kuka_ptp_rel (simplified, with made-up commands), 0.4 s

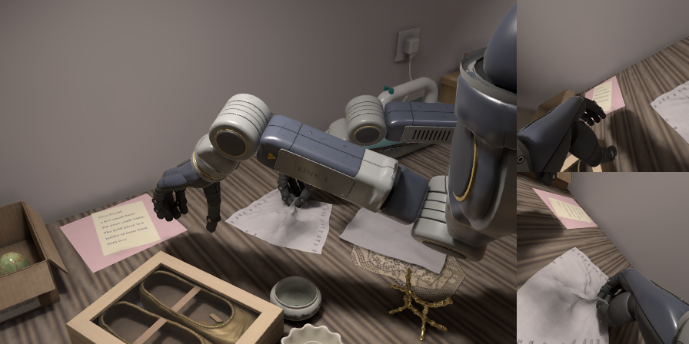R joints 25 46 -76 79 22 -59 37, 568 -33 14, 3 2 -100, 96 29 4, 0, tips 16 44 121, 20 60 125, 4 60 124, -12 56 122, -28 58 109. L joints -49 48 72 96 -34 -71 -22, 561 210 98, 3 1 -100, -98 -20 -3, 53, tips 15 -13 124, 21 -81 125, 4 -81 125, -12 -82 122, -27 -83 109. Torso joints 533. Camera -19 550 572, 67 -55 -51, -64 -77 -2

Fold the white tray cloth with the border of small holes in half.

R: PTP_REL {A1 6.60, A2 -2.83, A3 -0.91, A4 1.85, A5 5.28, A6 8.70, A7 -4.51}
R: GRIP(0.0)
R: SET_thumb({thumb_x -0.7, thumb_y -4.1, thumb_z 3.1})
R: SET_index({index_x 0.3, index_y 1.9, index_z 1.1})
R: SET_middle({middle_x -0.4, middle_y 1.2, middle_z 1.0})
L: PTP_REL {A1 -7.41, A2 -2.29, A3 1.51, A4 0.18, A5 -3.53, A6 2.83, A7 8.74}
L: GRIP(49.2)
L: SET_thumb({thumb_x 0.1, thumb_y 1.1, thumb_z 0.1})
L: SET_index({index_x 0.0, index_y 1.1, index_z 0.0})
L: SET_middle({middle_x 0.0, middle_y 0.1, middle_z 0.0})
